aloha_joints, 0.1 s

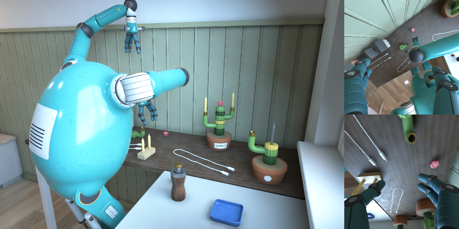R joints 110 17 -82 92 90 -100 88, 381 53 876, 4 -30 -95, 98 18 -1, 70, tips 0 -44 145, 12 43 147, -12 43 146. L joints 151 70 -87 91 -49 111 -47, 400 186 1256, 0 0 -100, -28 -96 0, 126, tips 0 75 145, 12 -74 147, -12 -74 147. Torso joints 435. Base. Camera -512 -925 1319, 71 64 -30, 67 -75 -1
[2.640, 1.230, -1.518, 1.592, -0.861, 1.945, -0.829, 1.00, 0.000, 0.075, 0.145, 0.012, -0.074, 0.147, -0.012, -0.074, 0.147, 1.922, 0.296, -1.432, 1.609, 1.565, -1.739, 1.534, 0.55, 0.000, -0.044, 0.145, 0.012, 0.043, 0.147, -0.012, 0.043, 0.146, 0.435, 0.000, 0.000, 0.000]

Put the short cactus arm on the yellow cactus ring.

[2.635, 1.231, -1.519, 1.595, -0.862, 1.941, -0.829, 1.00, 0.000, 0.075, 0.145, 0.012, -0.074, 0.147, -0.012, -0.074, 0.147, 1.952, 0.117, -1.449, 1.408, 1.548, -1.701, 1.446, 0.57, 0.000, -0.045, 0.145, 0.012, 0.043, 0.147, -0.012, 0.043, 0.147, 0.436, 0.000, 0.000, 0.000]
